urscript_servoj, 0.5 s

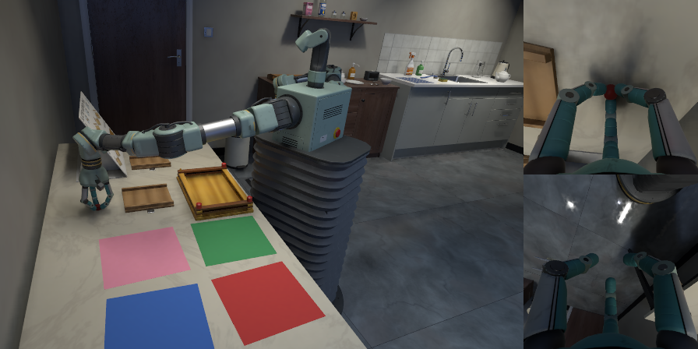R joints 106 63 -112 127 120 -96 32, 382 -300 121, 0 0 -100, 50 86 0, 42, tips 0 -29 147, 25 15 146, -25 14 147. L joints 63 69 -67 49 115 -98 -67, 430 680 21, 0 0 -100, -26 97 0, 15, tips 0 15 145, 14 -8 146, -14 -8 146. Torso joints 338. Base. Camera -637 1190 693, 53 -73 -43, -78 -62 9
servoj([1.8559, 1.1040, -1.9463, 2.2243, 2.1022, -1.6748, 0.5564]) # right
rq_move(179) # right
set_thumb([0.000, -0.029, 0.147]) # right
set_index([0.025, 0.015, 0.146]) # right
set_middle([-0.025, 0.014, 0.147]) # right
servoj([1.0978, 1.2085, -1.1717, 0.8472, 2.0066, -1.7162, -1.1747]) # left
rq_move(228) # left
set_thumb([0.000, 0.015, 0.145]) # left
set_index([0.014, -0.008, 0.146]) # left
set_middle([-0.014, -0.008, 0.146]) # left
set_torso([0.338])
set_base([0.000, 0.000, 0.0000])

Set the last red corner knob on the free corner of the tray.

rq_move(180) # right
set_middle([-0.026, 0.014, 0.147]) # right
servoj([1.2403, 1.3307, -1.2424, 1.2549, 2.1007, -1.8853, -0.7956]) # left
rq_move(254) # left
set_thumb([0.000, 0.009, 0.143]) # left
set_index([0.005, -0.003, 0.141]) # left
set_middle([-0.005, -0.003, 0.141]) # left
set_base([0.000, 0.000, -0.0002])
